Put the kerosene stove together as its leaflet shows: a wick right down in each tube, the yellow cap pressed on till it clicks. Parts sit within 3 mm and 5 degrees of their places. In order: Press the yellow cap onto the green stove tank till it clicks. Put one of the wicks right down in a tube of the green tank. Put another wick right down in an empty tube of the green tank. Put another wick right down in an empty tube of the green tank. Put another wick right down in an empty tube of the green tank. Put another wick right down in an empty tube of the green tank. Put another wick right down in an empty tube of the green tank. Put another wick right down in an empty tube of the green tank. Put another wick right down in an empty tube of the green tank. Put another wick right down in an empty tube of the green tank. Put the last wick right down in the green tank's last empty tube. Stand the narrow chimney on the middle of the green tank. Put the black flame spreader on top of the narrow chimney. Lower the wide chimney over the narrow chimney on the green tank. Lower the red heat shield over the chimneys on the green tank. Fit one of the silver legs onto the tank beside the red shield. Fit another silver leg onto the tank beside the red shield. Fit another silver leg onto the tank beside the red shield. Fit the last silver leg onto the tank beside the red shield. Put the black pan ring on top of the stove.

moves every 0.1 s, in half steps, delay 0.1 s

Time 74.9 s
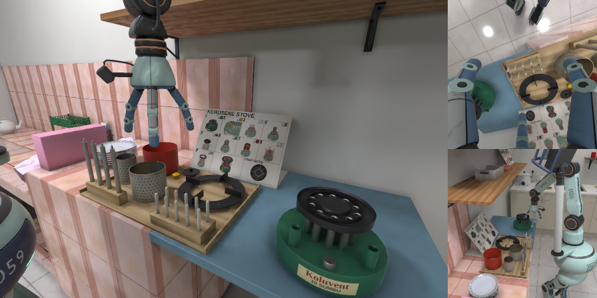C518 R463528364500600500482500598142t500418647i571541647m429541647e406410327

hold
B500499503
B502497510
B504495521
B506492532
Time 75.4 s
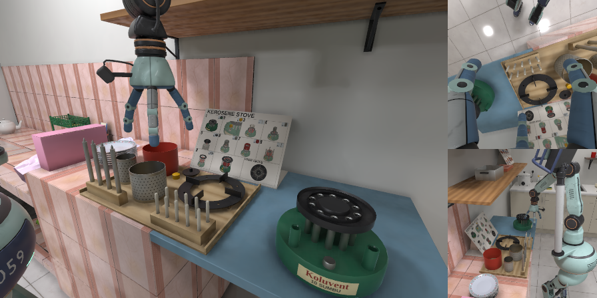C518 R462528365500600499480500598142t500418647i571541647m429541647e406410327

B507489541
B509487550
B510485558
B512484564
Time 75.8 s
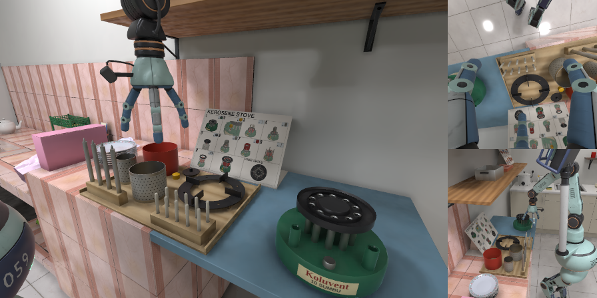C518 R460528370500600499467500594142t500418647i571541647m429541647e409410325

B513483569
B514481574
B514480577
B514480578
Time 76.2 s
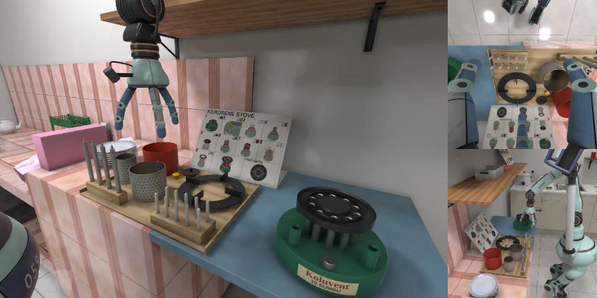C518 R455528378500600499447501585142t500418647i571541647m429541647e414410323

B514481577
B514481576
B514482573
B513483569
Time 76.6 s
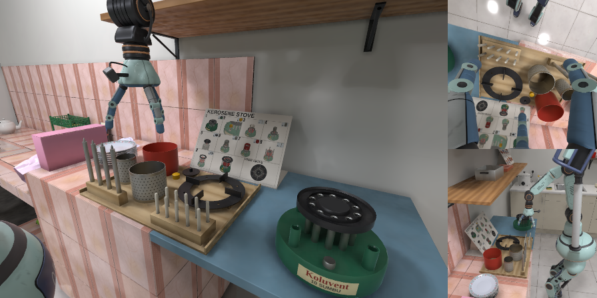C518 R447528385500600499429501570142t500418647i571541647m429541647e421410322

B511484563
B510486555
B508488548
B507490539
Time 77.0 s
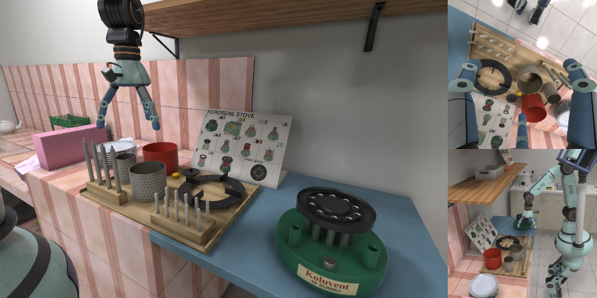C518 R440528389500600499417500555142t500418647i571541647m429541647e426410323

B505492529
B503495519
hold
hold
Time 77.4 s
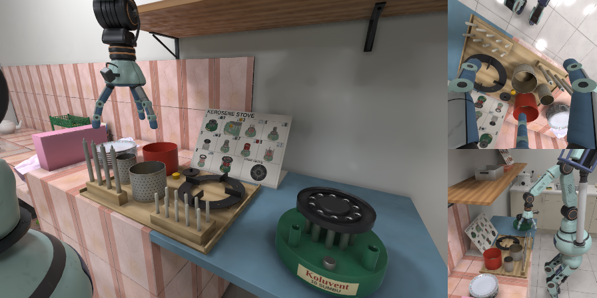C518 R437528391500600499413500549142t500418647i571541647m429541647e429410323

hold
hold
hold
R501502503t500509500i492495500m508495500
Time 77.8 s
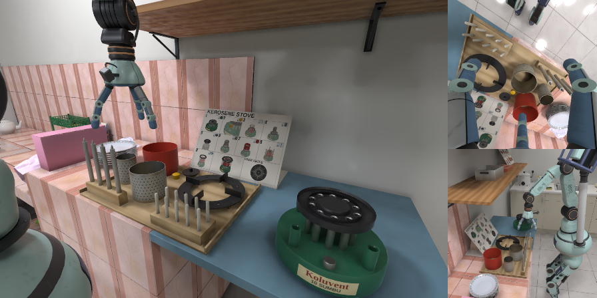C518 R437528391500600499413500549142t500418647i571541647m429541647e429410323

R502506508t500512500i490494500m510494500
R504510512t500511500i491495500m509495500
R506514516t500508499i491495499m509495499
R507518522502500501500t500506500i491495500m509495500
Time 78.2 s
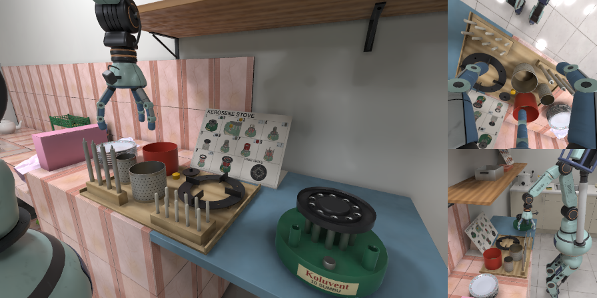C518 R438529393500600499413500549123t500431647i560535647m440535647e429410325

R508522527t500505500i491495500m509495500
R510526533501500503500t500506500i490494500m510494500
R511528538502500504500t500507500i490494500m510494500
R512530539503502502500t500508500i490494500m510494500
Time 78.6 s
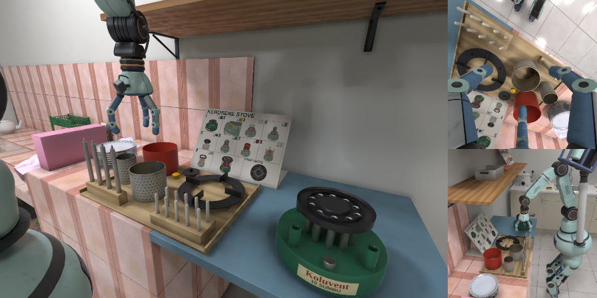C518 R440534399498600500413499549099t500438647i548528647m452528647e431413333

R512532539503502502500t500508500i490494500m510494500
R512532539t500508500i490494500m510494500
R512532539503500502500t500508500i489494500m511494500
R512532539504500505500t500508500i489494500m511494500
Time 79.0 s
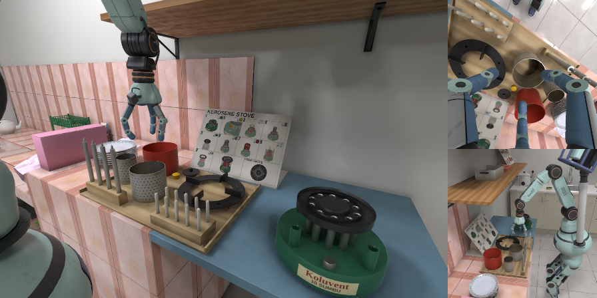C518 R442542408496600501413496550074t500449647i536521647m464521647e433418343

R512530539t500511500i494497500m506497500
R514530540503502502500t500512500i495497500m505497500
R514532540503502502500t500512500i496498500m504498500
R514532540502500504500t500502499i498499499m502499499
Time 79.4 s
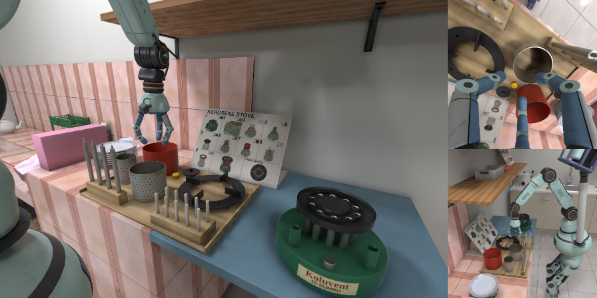C518 R445549417494600503414493550052t500462647i528516647m472516647e436424352

R514530540504500505500t500508498i488493496m512493496
R515530539505502503500t500505500i499500500m501500500
R515532539503502502500t500504501
R512532539503500502500t500501500i501500500m499500500
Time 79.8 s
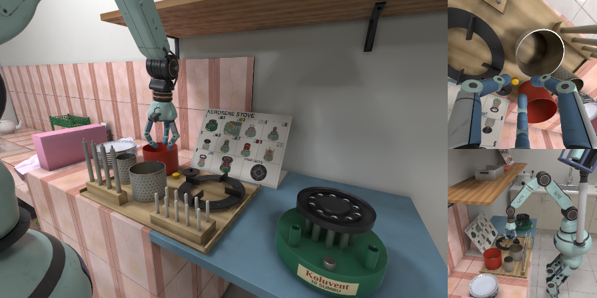C518 R448556426491599505414489551038t500470646i522513646m478513646e439431361

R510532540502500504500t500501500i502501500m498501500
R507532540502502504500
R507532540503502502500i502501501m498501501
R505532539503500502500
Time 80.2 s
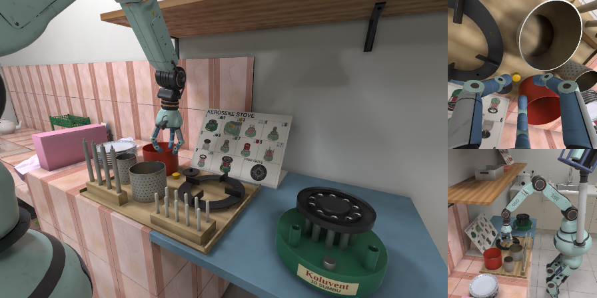C518 R450563435488599506415487551041t500471646i524514646m476514646e442439369

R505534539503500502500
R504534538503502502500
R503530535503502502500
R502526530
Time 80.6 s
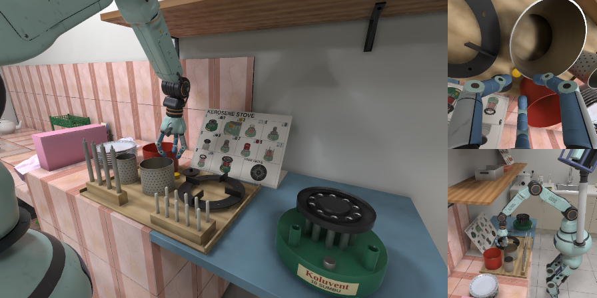C518 R451570443486599508416484551043t500471646i525515647m475515647e443448375

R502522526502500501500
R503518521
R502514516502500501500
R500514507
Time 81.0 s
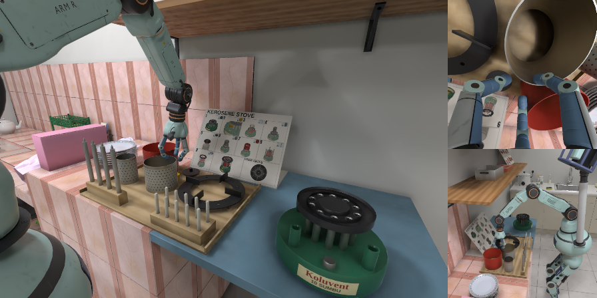C518 R452575448485599508416483551043t500471646i526514647m475515647e444455379

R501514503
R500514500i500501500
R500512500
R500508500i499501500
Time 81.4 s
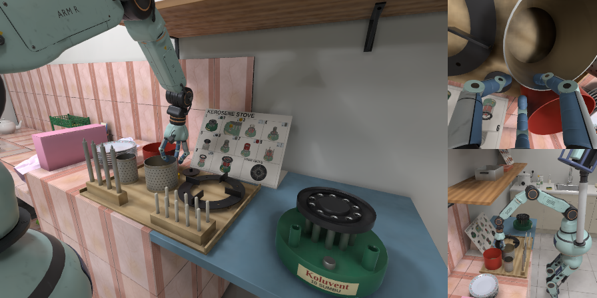C518 R451578449485598509416483551043t500471646i526515647m475515647e444457381

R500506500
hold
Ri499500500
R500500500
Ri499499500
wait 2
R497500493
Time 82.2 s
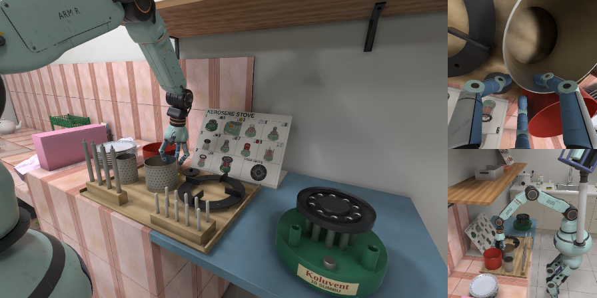C518 R452579449485598509416483551043t500471646i526515647m475515647e445458381

R494500487
R492500483
R492500480i501500500
R489500476500496500500
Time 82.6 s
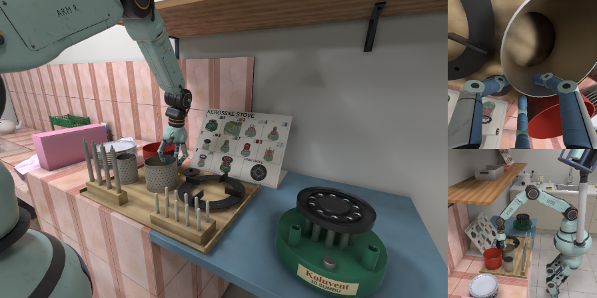C518 R450579447485598509416483551042t500471646i525514647m475515647e444456380

R489500473500490500500
R488500471500484500500
R487500470500478500500
R487500470500472500500
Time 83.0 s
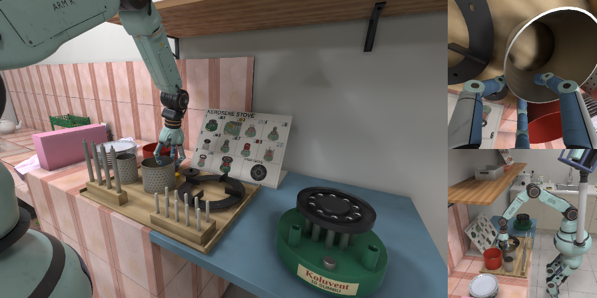C518 R448579441485598508412483545043t500471646i526514647m475515647e443452378

R487502470500472500500
R485500471498476499500
R487500472497480501500
R491500477499486502500
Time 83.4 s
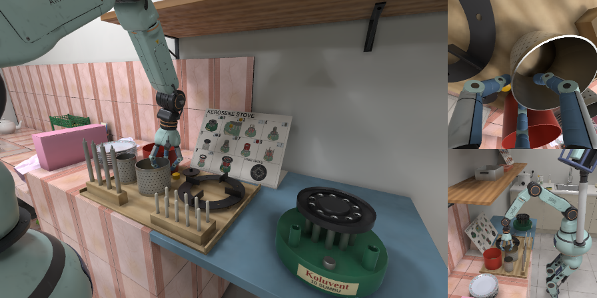C518 R445579434484599505405483527043t500471646i526514647m474514647e442449376

R494500484500492500500
R495500489
R496500492500498500500
R499500494
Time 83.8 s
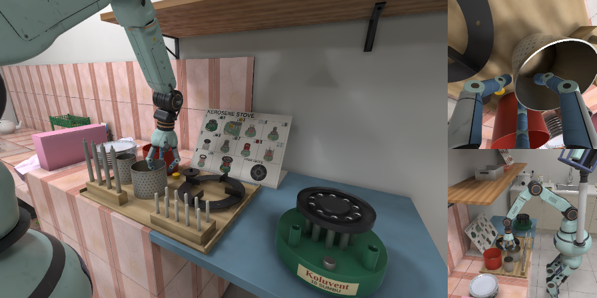C518 R443579430483598504404483520043t500471646i526515647m474514647e442448376

hold
Rm501501499
hold
hold
R504498505
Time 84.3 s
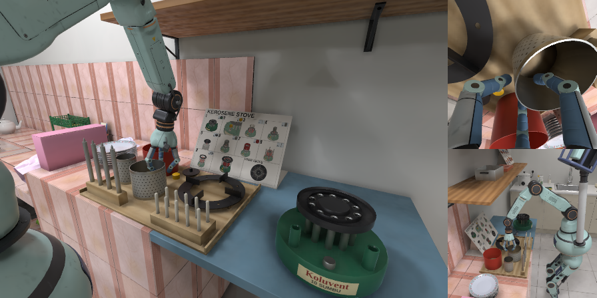C518 R443579429483598504403483519043t500471646i526515647m474515646e442447375

R507492507
R507482507
R504474505m500499501
R502470501
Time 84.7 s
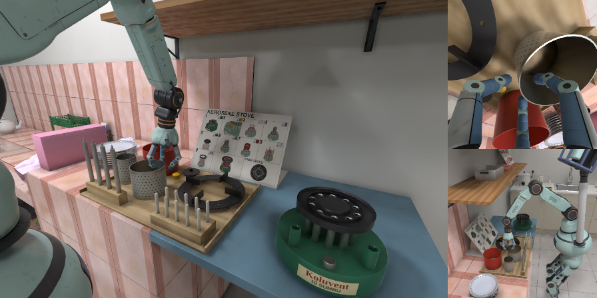C518 R444576431483598504403483519043t500471646i526515647m475515646e442447375

R500466500
R500450500500502500500
R499438502500506500500
R499448509498508499500
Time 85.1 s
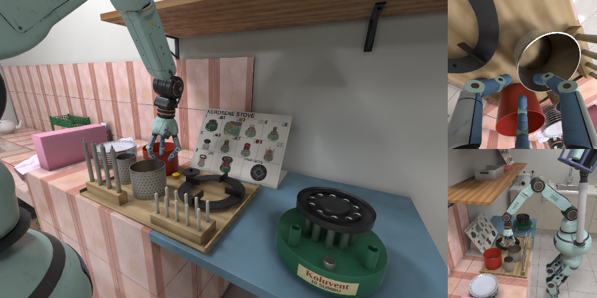C518 R445567431483598504404483520043t500471646i526515647m475515647e441442371

R498470518498508499500
R507486519499510502500
R519498515499512502500
R527512513500514500500
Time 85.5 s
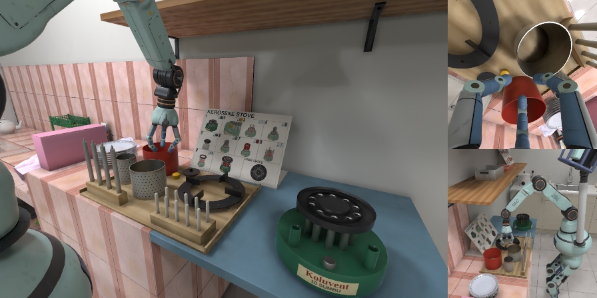C518 R445560434483599505405483527043t500471646i526515647m475515647e441439369

R527524520500516500500
R521540540500522500500
R515552560500528500500
R509552559500526500500
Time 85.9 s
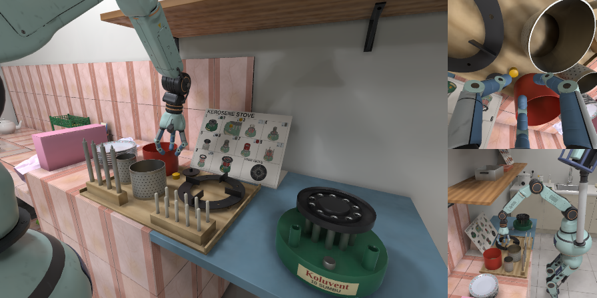C518 R451567441484599506411483541043t500471646i526514647m475514647e443445373

R505544544503518499500
R501538524503508499500
R500532507
R502520501
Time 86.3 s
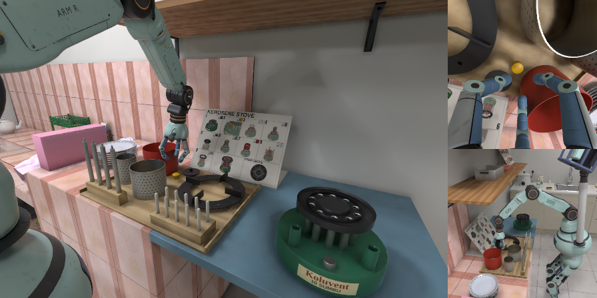C518 R452577449485599508416483551043t500471646i526514647m475514647e444456380

R500510500500502500500
hold
hold
R500500500
hold
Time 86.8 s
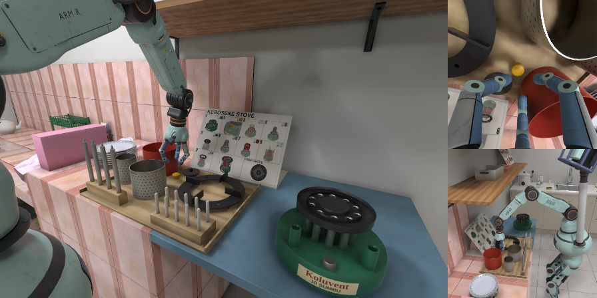C518 R452579449485599508416483552043t500471646i526514647m475514647e445458381

hold
R500520500503500499500
R501542498
R501558498
R503562499
